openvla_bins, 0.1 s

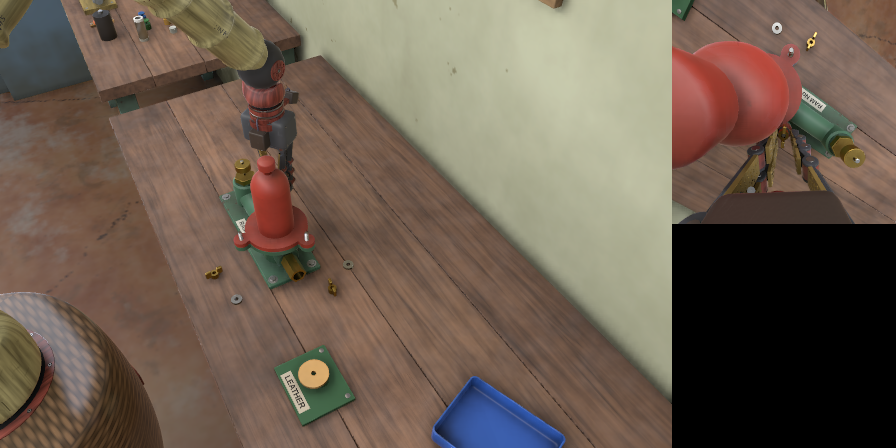R -119 -78 1151, 3 69 72, -91 -28 31, 20. Camera 902, -3 -69 -72

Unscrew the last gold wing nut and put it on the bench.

128 129 129 128 128 128 40
